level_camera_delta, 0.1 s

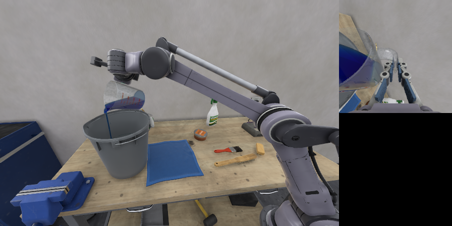R -181 64 520, -25 24 94, 30 -90 31, 9. Camera 520, 0 42 91, 100 0 0

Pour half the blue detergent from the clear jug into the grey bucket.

R498500498501500499491
